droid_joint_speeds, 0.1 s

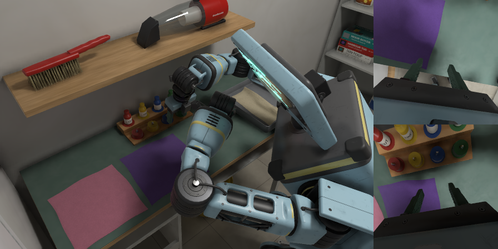R joints 139 24 -84 88 -98 102 -84, 617 -129 111, 22 -15 -96, -55 -83 0, 62. L joints 141 15 -82 110 -90 89 -119, 470 -29 110, 23 -15 -96, -57 -82 -1, 63. Torso joints 190. Base. Camera 310 723 881, 22 -71 -67, -96 -29 -1

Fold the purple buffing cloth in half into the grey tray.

[0.00, 0.00, 0.00, 0.01, 0.00, 0.00, 0.01, 0.44, 0.00, 0.00, 0.00, 0.01, 0.00, 0.00, 0.01, 0.43, 0.000, 0.018, 0.031, 0.00]
